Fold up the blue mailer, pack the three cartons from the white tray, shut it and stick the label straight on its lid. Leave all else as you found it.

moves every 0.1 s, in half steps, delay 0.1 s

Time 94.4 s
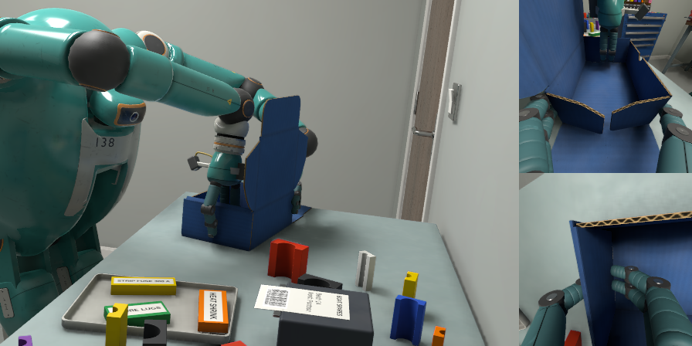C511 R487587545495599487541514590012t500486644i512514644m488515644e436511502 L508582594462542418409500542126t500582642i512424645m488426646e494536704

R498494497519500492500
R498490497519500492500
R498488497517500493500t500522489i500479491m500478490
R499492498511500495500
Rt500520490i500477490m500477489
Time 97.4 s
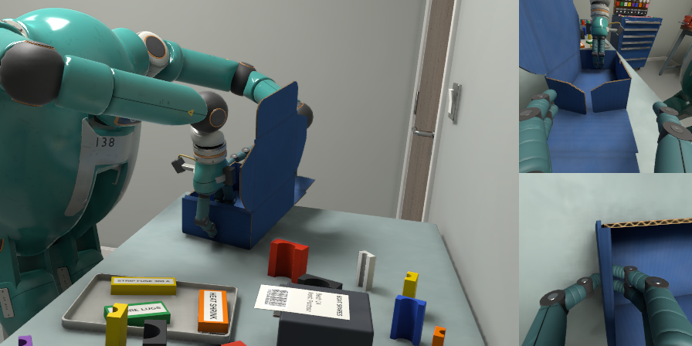C511 R486586544512596526539471587010t500487643i512514645m488514645e418516487 L505566605462542418409500542126t500576645i512424645m488424645e489526715

L491482482t500495500m500505501
L489486476t500497500i500506501
L486490468t500497501i500504501m500504501
L485494464t500486504i500512503m500512503
L486496461t500496500i500504500m500505500
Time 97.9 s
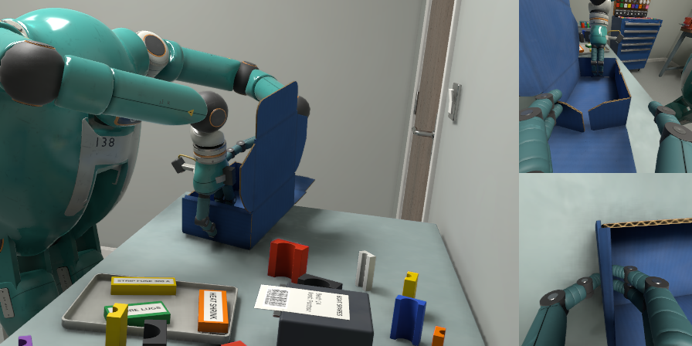C511 R486586544512596526539471587010t500487643i512514645m488514645e418516487 L502562598462542418409500542123t500570646i512431647m488430647e491525713

L486498461498500501500i500503499e516504477
L486500461t500503497i500500498m500501498
Ri500479490 L487498463t500500499i500502499m500503499
L486498461t500497500i500504500m500504500
L486498461t500495500i500505500m500505500
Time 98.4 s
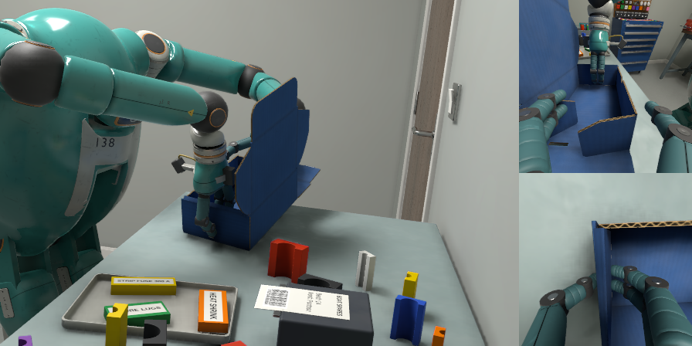C511 R486586544512596526540471587010t500486644i512513645m488513645e418516487 L498562587462542417409500542110t500565646i512438647m488438647e496527705

L486500461i500505500m500505500
L487498463497498499500t500497500i500505500m500505500
L487498463t500498500i500505500m500505500
L487498463t500497500i500505500m500504500
L485500460t500493500i500505500m500505500e517496464
